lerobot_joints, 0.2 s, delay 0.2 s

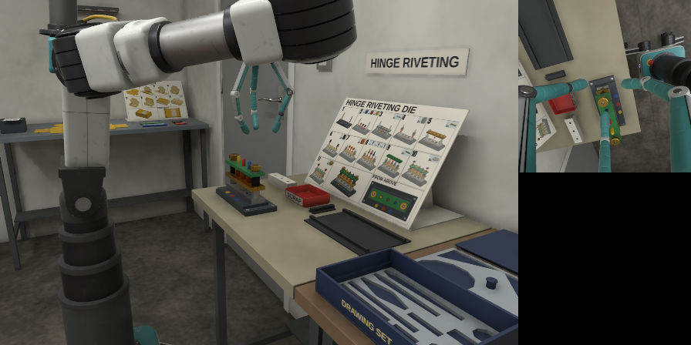R joints 106 53 -77 121 -74 104 114, 384 -158 227, 1 1 -100, -73 68 0, 59, tips 0 -36 199, 31 18 199, -31 18 199. Torso joints 281. Base. Camera 28 -931 356, 40 88 -27, 91 -42 0
{"j1.pos": 105.9, "j2.pos": 52.8, "j3.pos": -77.3, "j4.pos": 121.0, "j5.pos": -73.8, "j6.pos": 104.2, "j7.pos": 113.8, "grip.pos": 34, "thumb_x.pos": 0.0, "thumb_y.pos": -36.4, "thumb_z.pos": 199.2, "index_x.pos": 31.4, "index_y.pos": 17.7, "index_z.pos": 199.1, "middle_x.pos": -30.8, "middle_y.pos": 18.4, "middle_z.pos": 199.3, "t1.pos": 280.7, "forward.pos": 0.0, "left.pos": 0.0, "turn_left.pos": 0.0}

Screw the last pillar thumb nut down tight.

{"j1.pos": 106.3, "j2.pos": 53.6, "j3.pos": -77.0, "j4.pos": 120.9, "j5.pos": -73.2, "j6.pos": 105.2, "j7.pos": 113.2, "grip.pos": 34, "thumb_x.pos": 0.0, "thumb_y.pos": -36.4, "thumb_z.pos": 199.1, "index_x.pos": 31.5, "index_y.pos": 18.0, "index_z.pos": 199.1, "middle_x.pos": -30.9, "middle_y.pos": 19.0, "middle_z.pos": 199.3, "t1.pos": 280.7, "forward.pos": 0.0, "left.pos": 0.2, "turn_left.pos": 0.0}
